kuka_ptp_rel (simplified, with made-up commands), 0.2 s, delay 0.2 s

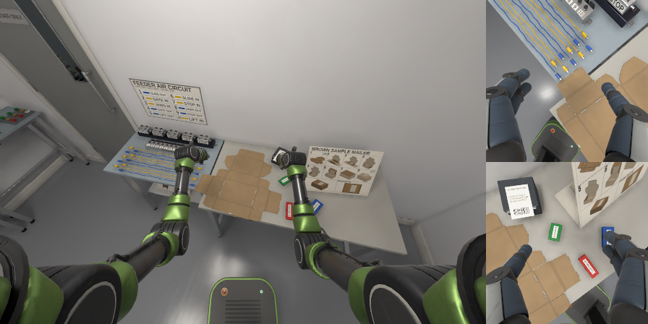R joints 0 17 83 10 -60 117, 682 -258 1050, 28 -42 -86, -65 -74 15, 110, tips 0 -64 145, 12 63 147, -12 63 147. L joints 3 22 75 20 -61 103, 719 265 1049, 35 35 -87, 52 -84 -13, 110, tips 0 64 146, 12 -63 146, -12 -63 146. Torso joints 838. Base. Head 0 52. Camera 110 2 1837, 61 0 -79, 0 -100 0

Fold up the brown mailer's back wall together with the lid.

R: PTP_REL {A1 0.04, A2 -0.07, A3 0.13, A4 0.04, A5 -0.04, A6 -0.03}
R: GRIP(110.5)
L: PTP_REL {A1 -0.03, A2 -0.08, A3 0.17, A4 -0.05, A5 -0.05, A6 0.06}
L: GRIP(109.9)
SET_base({forward 3.8, left 39.2, turn_left -3.51})
